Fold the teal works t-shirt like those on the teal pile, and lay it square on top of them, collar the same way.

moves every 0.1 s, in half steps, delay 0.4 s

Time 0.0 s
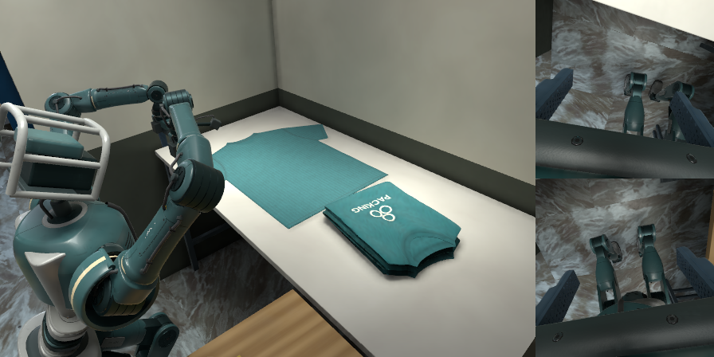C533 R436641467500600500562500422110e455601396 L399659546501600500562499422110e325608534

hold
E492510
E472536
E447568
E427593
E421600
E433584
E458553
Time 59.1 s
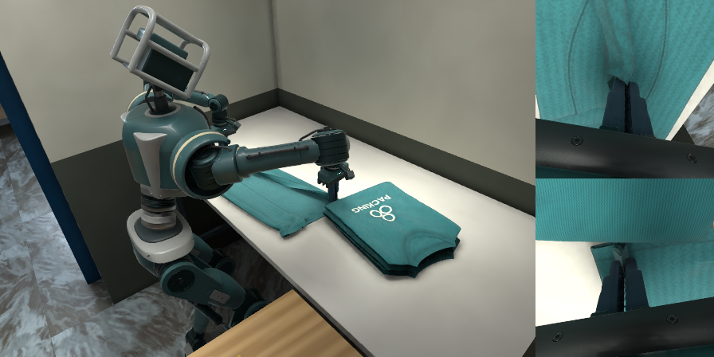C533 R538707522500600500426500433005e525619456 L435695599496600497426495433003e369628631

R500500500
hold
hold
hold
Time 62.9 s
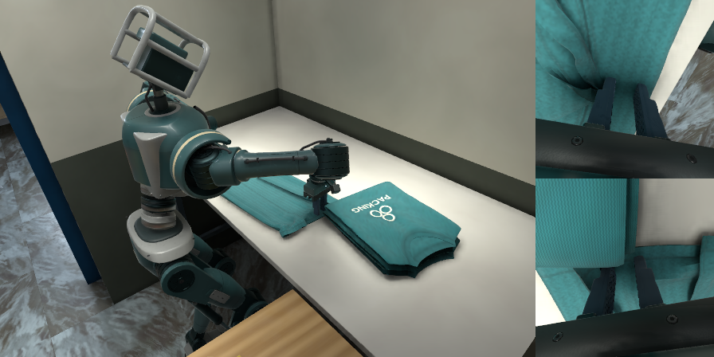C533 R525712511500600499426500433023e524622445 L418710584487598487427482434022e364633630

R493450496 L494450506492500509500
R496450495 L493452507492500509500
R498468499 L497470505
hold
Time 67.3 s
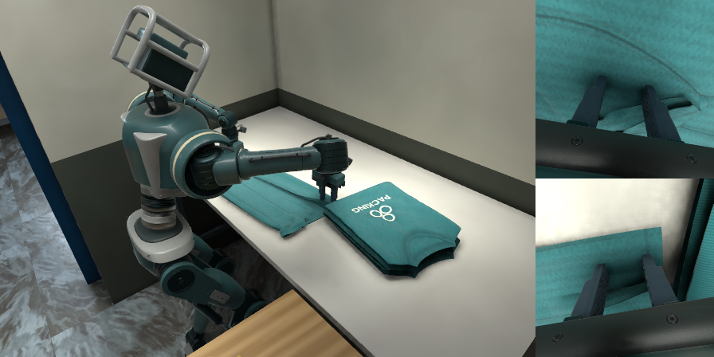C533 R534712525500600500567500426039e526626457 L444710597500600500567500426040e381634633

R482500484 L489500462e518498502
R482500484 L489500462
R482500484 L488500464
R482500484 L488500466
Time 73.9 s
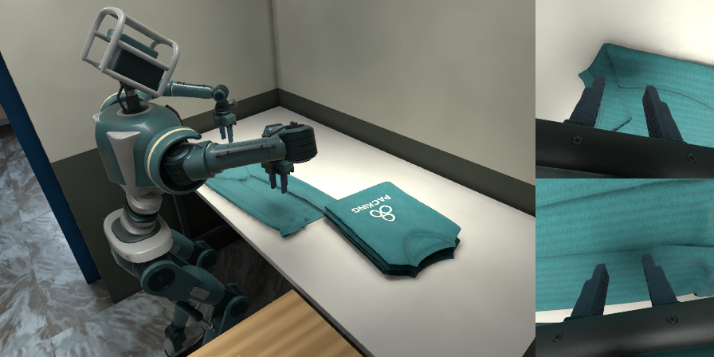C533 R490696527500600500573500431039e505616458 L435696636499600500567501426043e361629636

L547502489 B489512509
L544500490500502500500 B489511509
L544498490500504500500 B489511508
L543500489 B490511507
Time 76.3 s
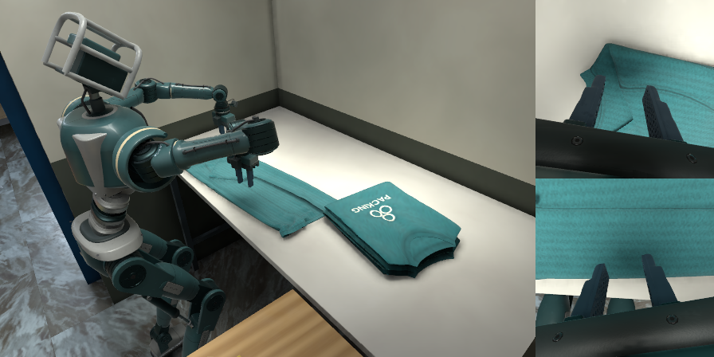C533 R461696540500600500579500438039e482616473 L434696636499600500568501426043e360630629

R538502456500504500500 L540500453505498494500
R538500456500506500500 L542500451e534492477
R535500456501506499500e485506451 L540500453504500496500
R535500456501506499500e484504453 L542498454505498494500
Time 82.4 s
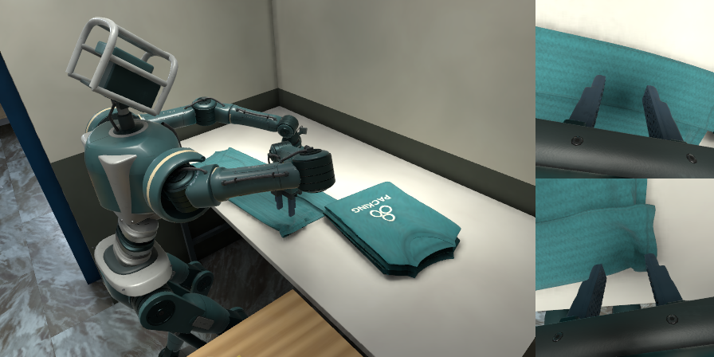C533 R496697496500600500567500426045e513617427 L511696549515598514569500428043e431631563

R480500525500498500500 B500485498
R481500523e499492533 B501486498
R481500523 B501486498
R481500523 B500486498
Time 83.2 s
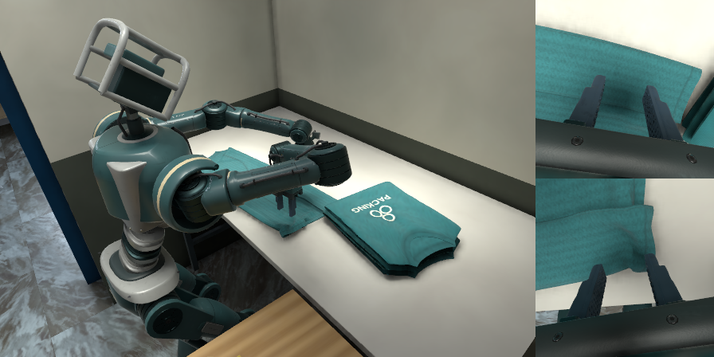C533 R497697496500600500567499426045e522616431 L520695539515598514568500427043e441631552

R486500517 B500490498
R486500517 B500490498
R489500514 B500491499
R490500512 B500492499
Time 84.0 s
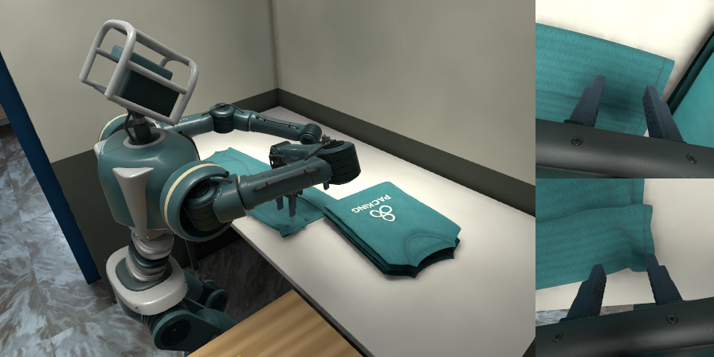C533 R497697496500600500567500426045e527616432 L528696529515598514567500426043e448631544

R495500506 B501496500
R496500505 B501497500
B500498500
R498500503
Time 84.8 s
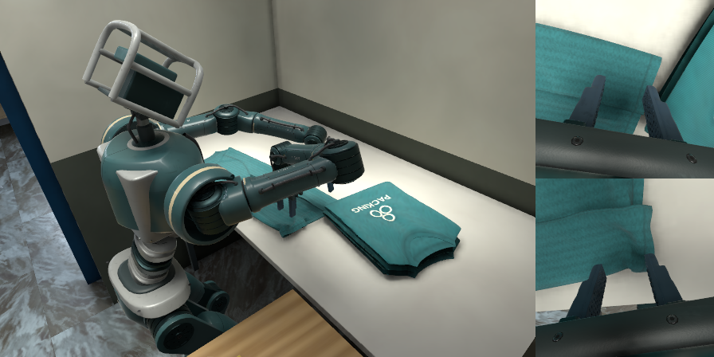C533 R497697496500600500567500426045e529616433 L531696526515598514567500426043e451631541

R500516500 L501516498
R499534502 L504534498
R500542503 L504542498
R499540502 L503540500
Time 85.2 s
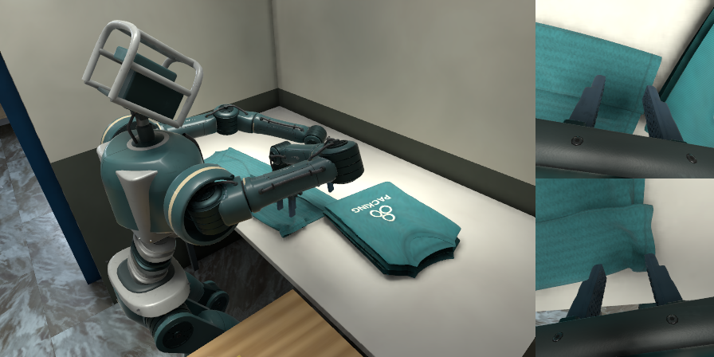C533 R496697496500600500567500426045e529616433 L531696526515598514567500426043e451631541

R499540502 L502540497
R500538503 L504538495
R499524502 L501524498
hold
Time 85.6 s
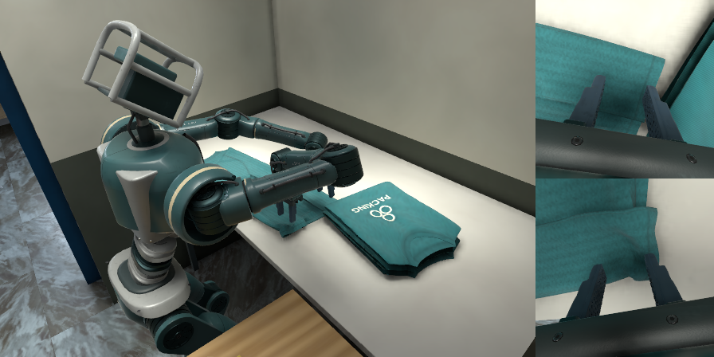C533 R497704496500600500567500426045e529620435 L531702526515598514567500426043e452635539

L500500500
hold
hold
R500502500 L500502500
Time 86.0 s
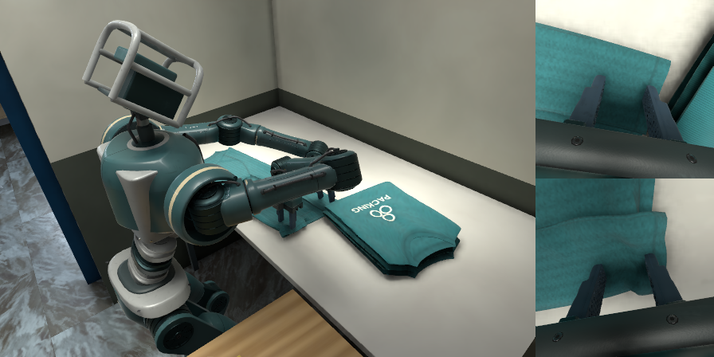C533 R496710497500600500567500426045e529624437 L532709525515598514567500426043e453639537

R500506500 L500506500
R500510500 L500510500
R500510500 L500510500
R500510500 L500508500
R500510500 L500508500
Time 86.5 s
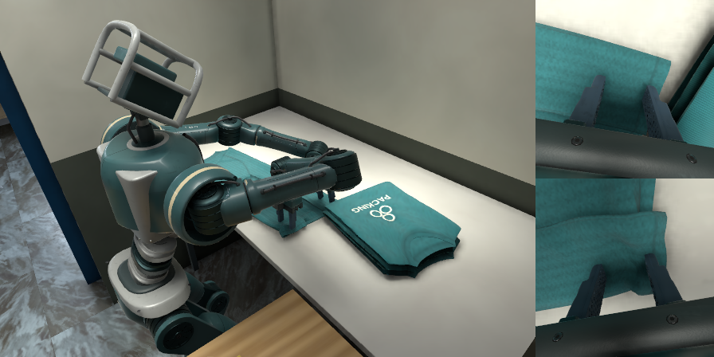C533 R496710497500600500567500426045e529624437 L532709525515598514567500426043e453639537

R500510500 L500510500
R500510500500500500497 L500510500
R500500500500500500509 L500498500
hold
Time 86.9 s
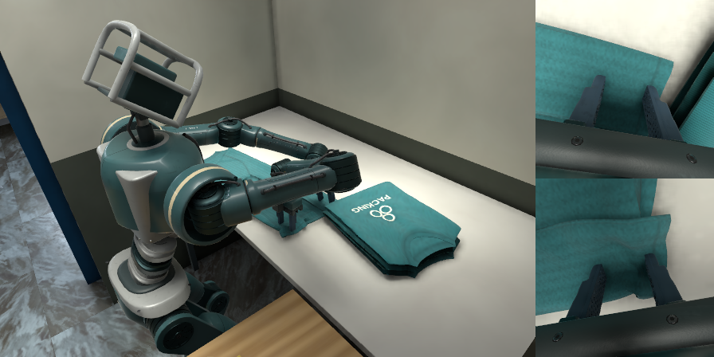C533 R496713497500600500567500426045e529625437 L532711525515598514567500426043e453641536

hold
hold
hold
hold
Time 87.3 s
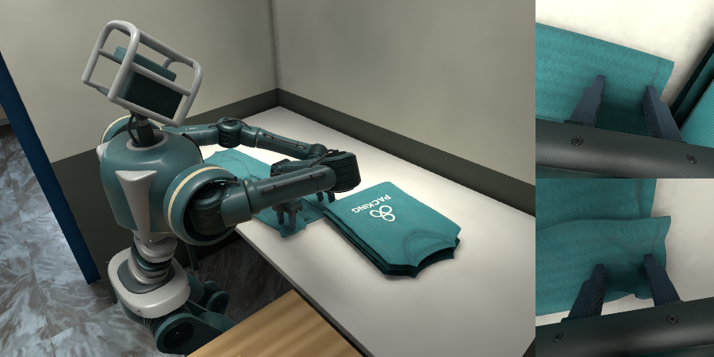C533 R496713497501600500567499426044e529626438 L532711525516598514567500426043e453641536

hold
L502504501
R501504498 L502506501
R501506498 L502508501
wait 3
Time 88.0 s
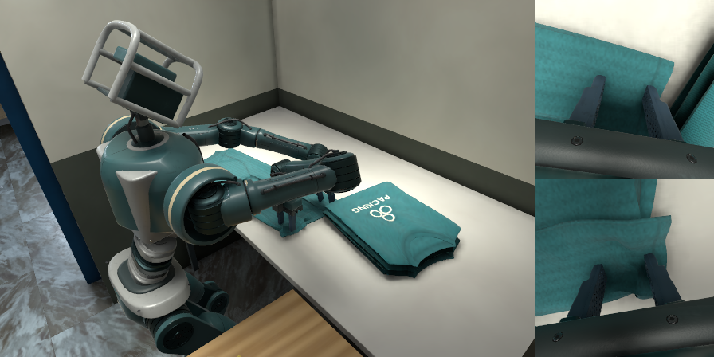C533 R496713497501600500567500426044e529626438 L532712525515598514567500426043e453641536

R500506500
R500506500500500503496 L499506502500500500497
R500506500 L498508503
R499506502500500500493 L496508505502500501494
R496506505 L496506505
R496506505500500500495 L496508505500500500495
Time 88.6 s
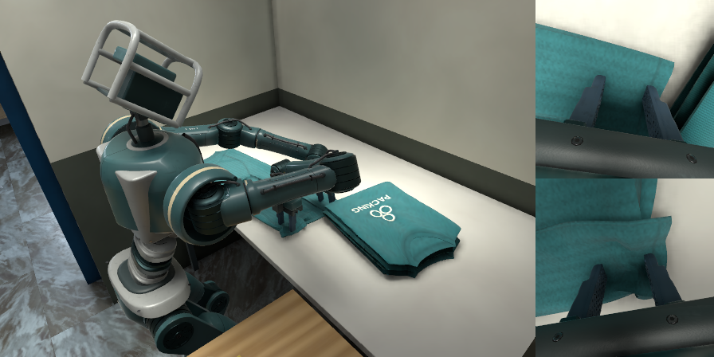C533 R496713497501600500567500426044e529626438 L532712525516598514567500426043e453641536

L496508505
R496506502500500503494 L496508505499500502494
R495506503 L495508506
R495506503500500500495 L495508506502500501495
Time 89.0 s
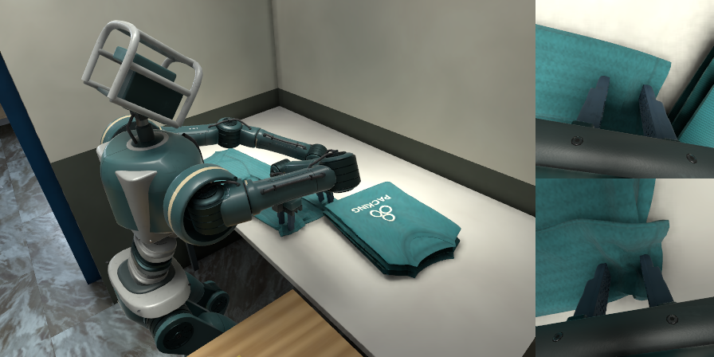C533 R496713497501600500567499426035e529626438 L532712526516598514567500426035e453641537

L495506506502500501500
R498506503500500500494 L496508505500500500494
R498506503 L496508505
R496504505500500503494 L496508505499500502494
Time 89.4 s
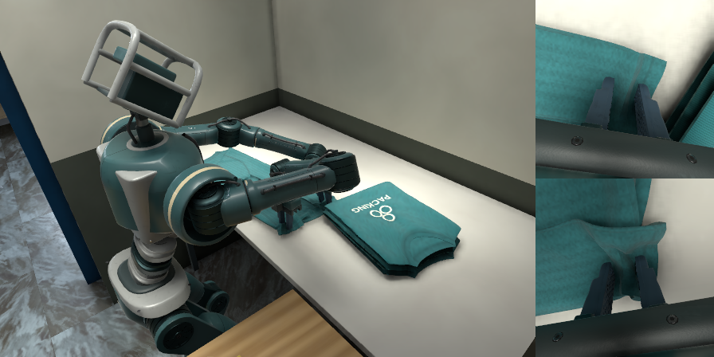C533 R495713498500600500567500425022e529626439 L531712526516598514567499426021e452641538

R496506505 L496508505
R498506503500500500495 L495508506502500501496
R496506502
R496506502 L497508508
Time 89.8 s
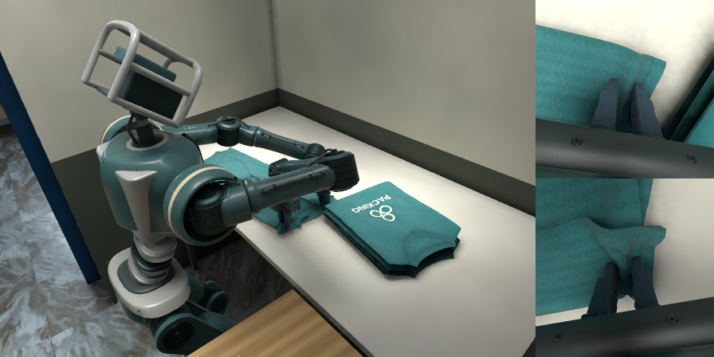C533 R495713499501600500567500426013e528626440 L531712527516598514567499426012e451641539

R496506505 L497508508
L495508506
hold
hold
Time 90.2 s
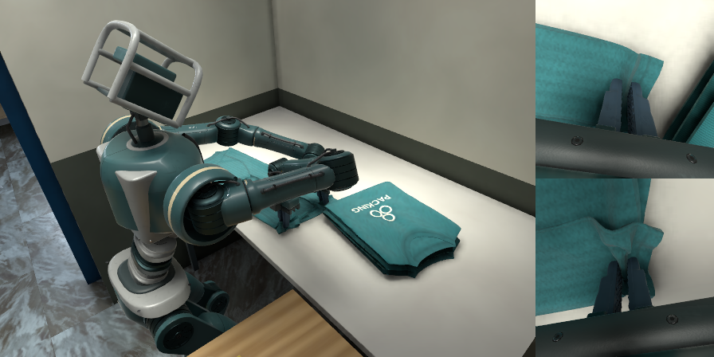C533 R494713499501600500567500426009e528626440 L530712527516598514567500425009e451641540

hold
R499504502
hold
R499506502
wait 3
R499494502 L498498503
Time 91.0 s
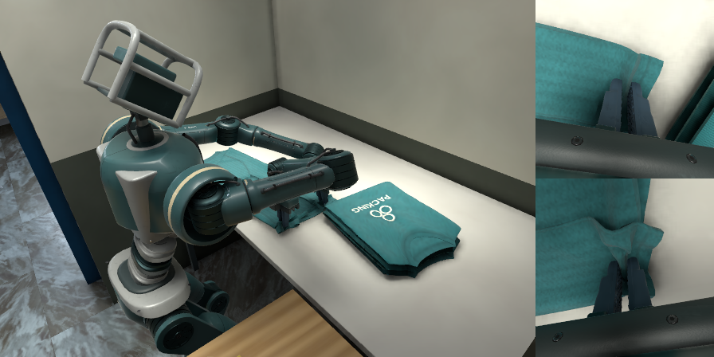C533 R494713500501600500567500426009e528626441 L530712528516598514567500426009e451641541

R497482500 L496486505
R498474503 L496476505499498502500
R496468505 L496470505
R495466506499498502500 L496468505
R495464506 L495468506
R494462508 L494464508
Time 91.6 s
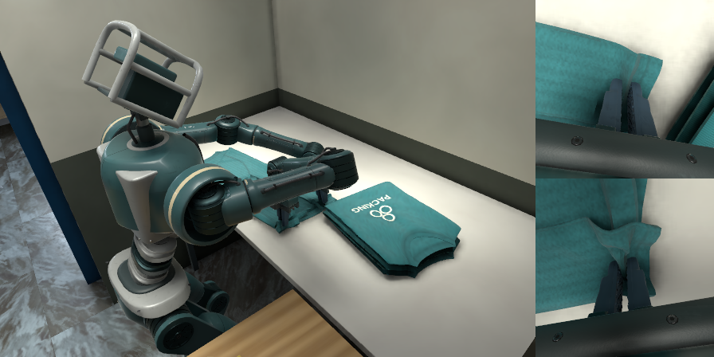C533 R493711500500600500567500426008e528625441 L529711529516598514567500426008e450640541

R492462507 L493462509
R490458510 L491458511
R490454513 L490456513
R486450517 L486450514e488468521
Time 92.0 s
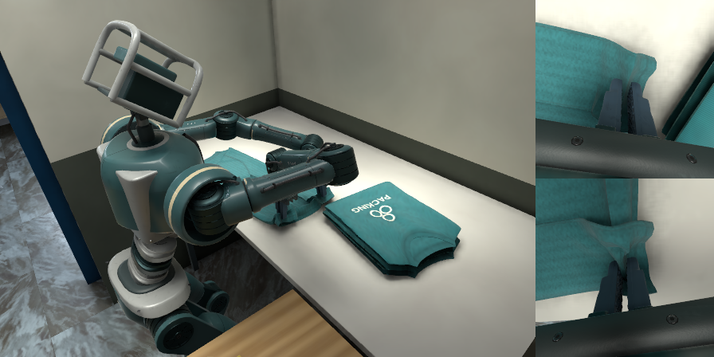C533 R492704501500600500567500426008e528622440 L528704530515598514567500426008e449637544

R484446520e495486509 L483446518e485464522
R481446521e486468517 L481444523e483466525
R480448522 L479446524499500502500e480470525
R477448525 L477448525
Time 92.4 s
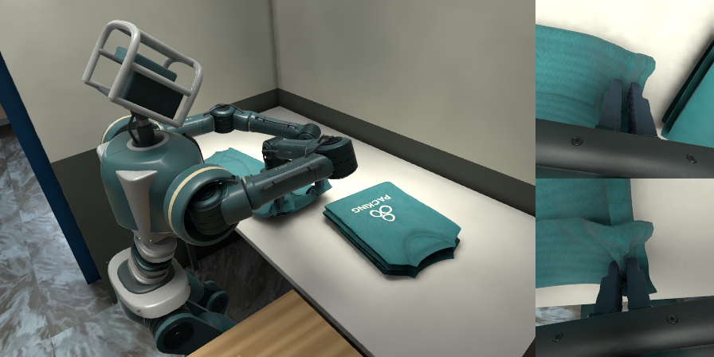C533 R490694503499600500567500426008e527617441 L526695532515598514567500426008e447632548

R476452524 L477454525
R479458524 L477458525
R479462524 L476462527
R476464527 L474464530
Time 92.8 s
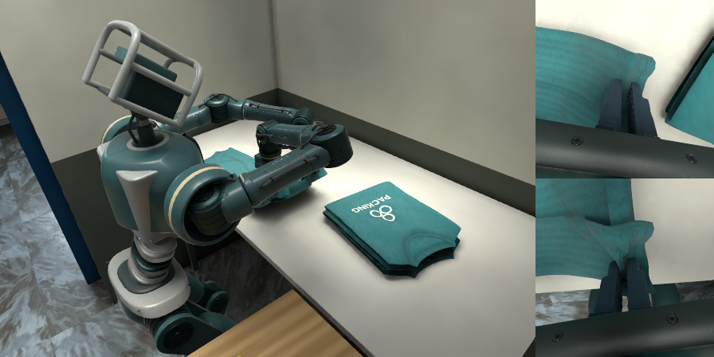C533 R486682508499600500567500426008e524611445 L522683536515598514567500426008e443625553

R476466527 L472466532
R475470528 L470468535
R475472528 L469470536
R474472530 L466472537e464482525
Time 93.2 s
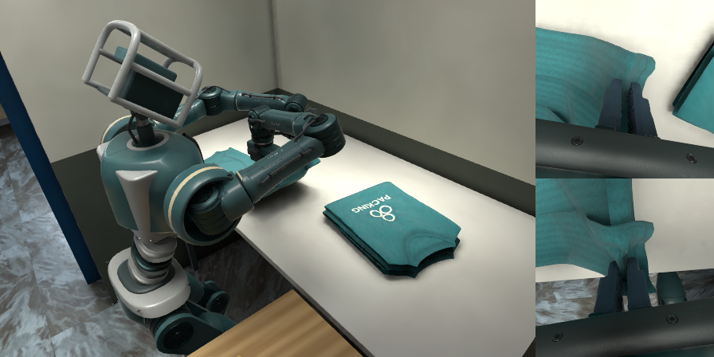C533 R482674512499600500567500426008e520607450 L518674541515598514567500426008e438620559

R475476528 L467478535e464482523
R483486518 L480486522
R495496506
hold
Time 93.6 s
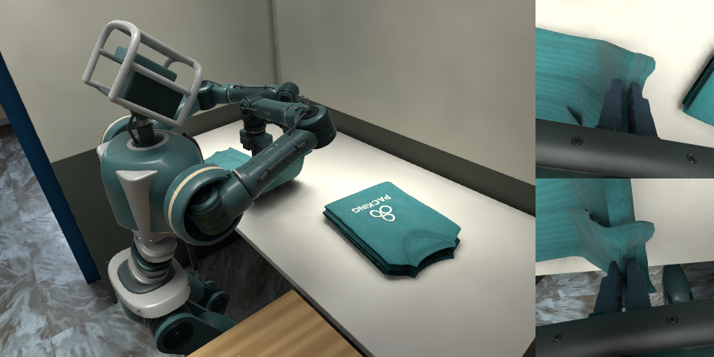C533 R476666519499600500567500426008e516604456 L511666549515598514567500426008e431617565

hold
hold
hold
R500500500
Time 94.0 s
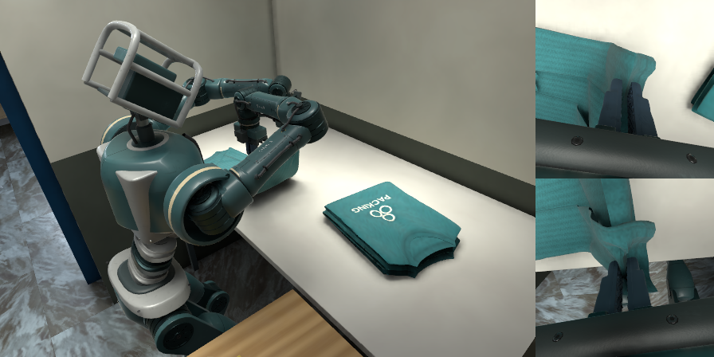C533 R472662523499600500567500426008e512602460 L506663554515598514567500426008e426614568

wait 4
B500502500
B500506500
B499511500
B499515500
B499519500
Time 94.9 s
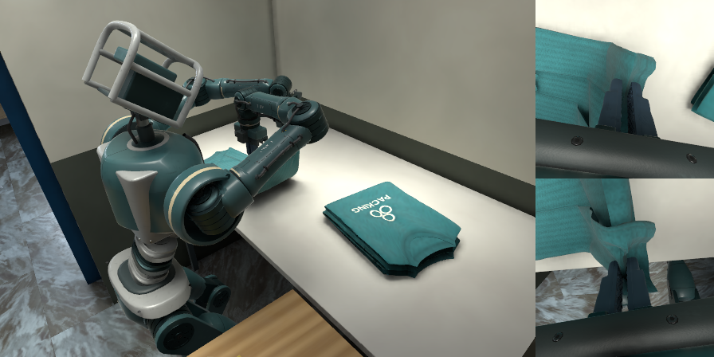C533 R472663523499600500567501426008e512602460 L506663554515598514567500426008e426614568

B499522500
B498525500
B498528500
B498532500
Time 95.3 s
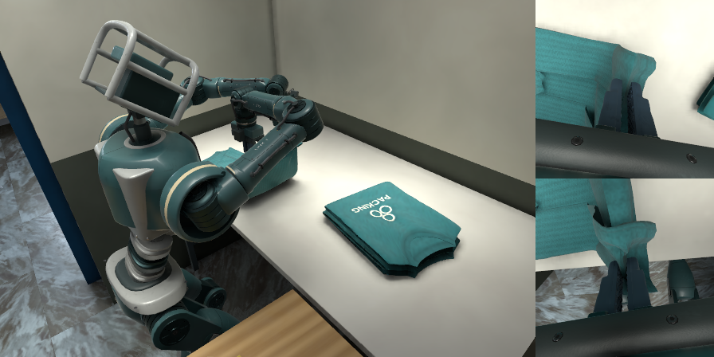C533 R469663527499600500567501426008e510602463 L503663558515598514567500426008e423614571

B498534500
B498536500
B498537500
B498538500
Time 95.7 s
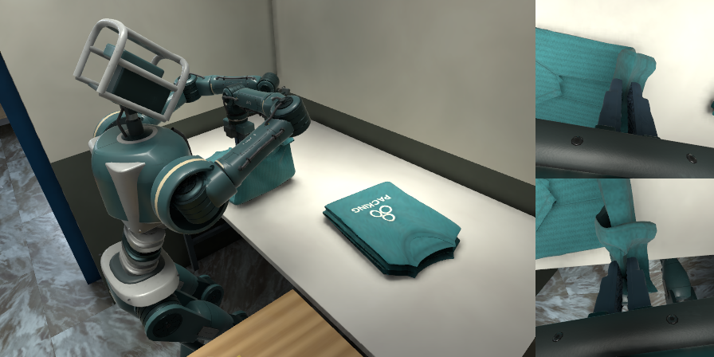C533 R461663535499600500567501426008e502602471 L495663566515598514567500426008e416614578

B498537500
B498538500
L500500500 B498537500
B498536500
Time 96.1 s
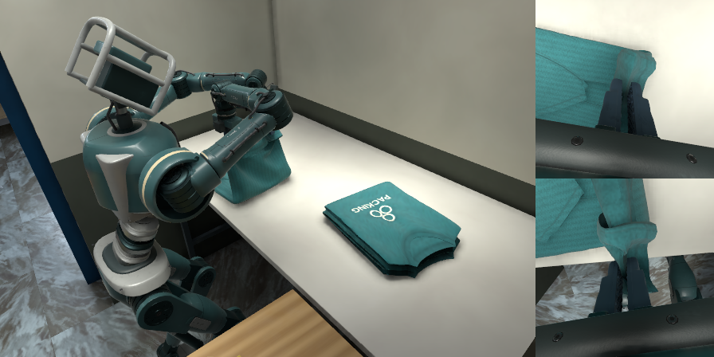C533 R451663547499600500567501426008e492602482 L484663578515598514567500426008e406614590

B498534500
B498533500
B498530500
B498527500
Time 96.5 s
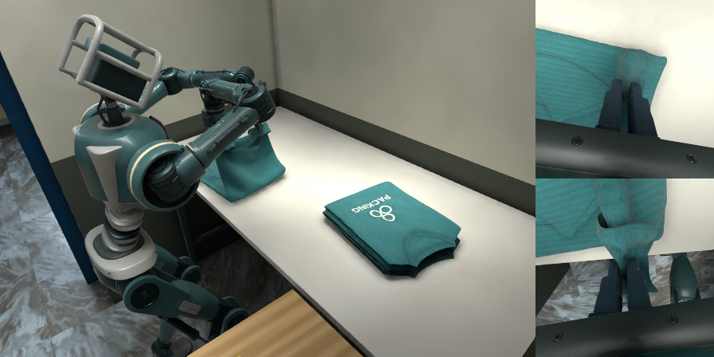C533 R440663559499600500567500426008e481602495 L473663590515598514567500426008e395614602

B499523500
B499520500
B499517500
B499513500
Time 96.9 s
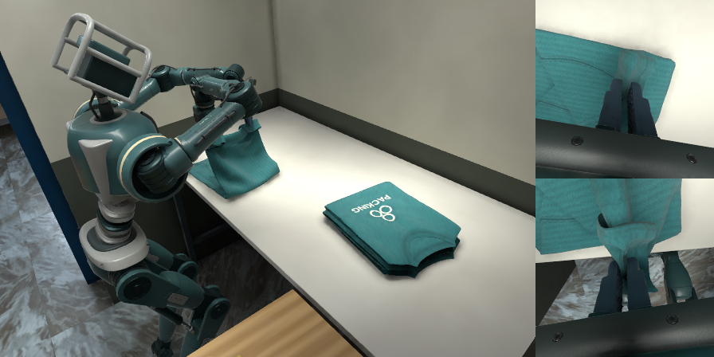C533 R430663570499600500567500426008e471602505 L464663601515598514567500426008e385614613

B500508500
B500504500
hold
hold
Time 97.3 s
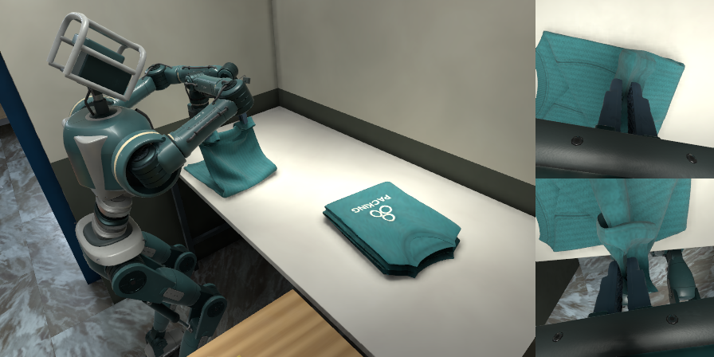C533 R425663575499600500567500426008e465602512 L459663606515598514567500426008e379614620

hold
hold
hold
hold
hold
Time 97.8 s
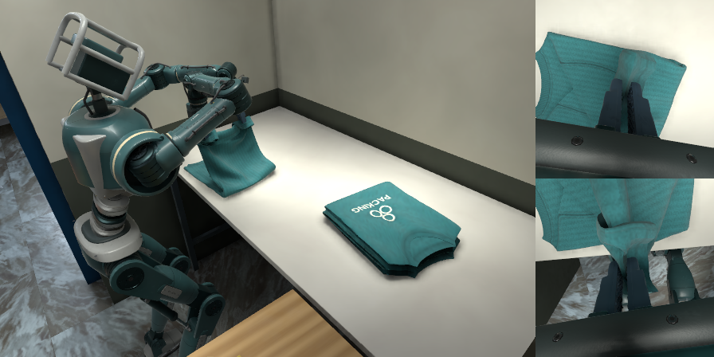C533 R424663577499600500567500426008e464602514 L458663608515598514567500426008e377614622

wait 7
R498502503 L499502502
R486514514502500501500 L488514511499500502500
R472530529 L479528524498500503500
R467536535502500501500 L474534530498500503500
R470536535503500502500 L475534528498500503500
R472536532 L476534527498500503500
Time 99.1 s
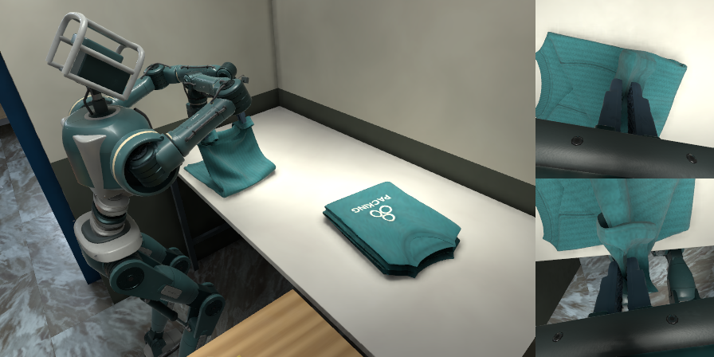C533 R424663577499600500567501426008e464603514 L458663608515598514567500426008e377615622

R475538528504500501500 L477536525496500502500
R475538528504502501500 L477536523496500502500
R477538525503502502500 L479536519498500503500
R480538522503500502500 L482536519498500503500
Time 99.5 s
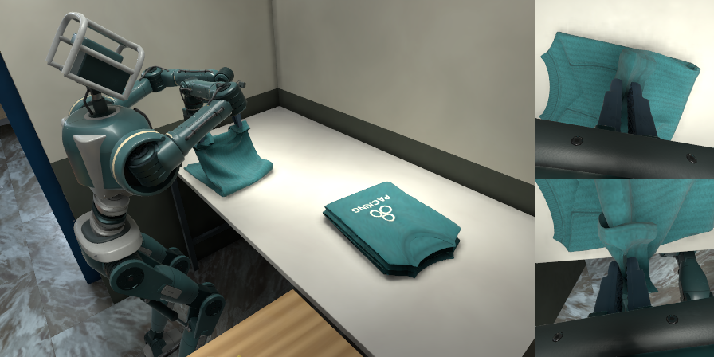C533 R417670584498600501567502426008e459607521 L453669614513598512567500426008e373618625

R484540520 L483540518498500503500
R482540519502500501500 L483540518e487512507
R485540519502500501500 L483540518499500502500
R485540519503500502500 L483540515498500503500
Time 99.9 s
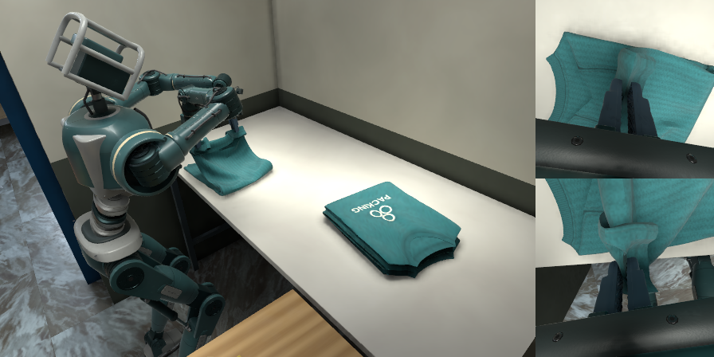C533 R411679591496600503567505426008e455612527 L447678619511599509567500426008e368623628

R486540517 L484540513
R489542514 L487540513499500502500
R489542514502500501500 L487542513499500502500
R490542513 L488544511499500502500
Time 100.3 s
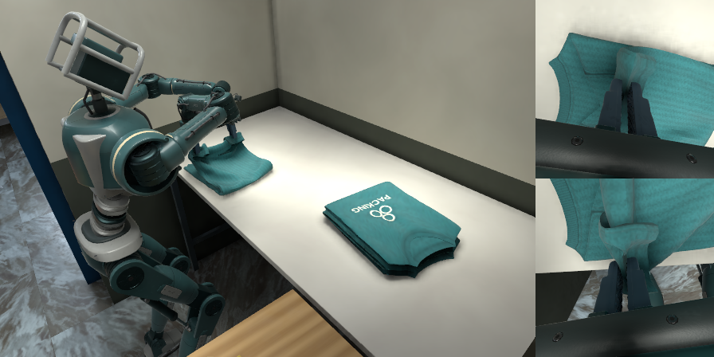C533 R408687594496600504567506426008e452617531 L444686623509599508567500426008e365626630

R493540509502500501500 L490540510499500502500
R496524505 L493526505
R499508502503500500500
hold
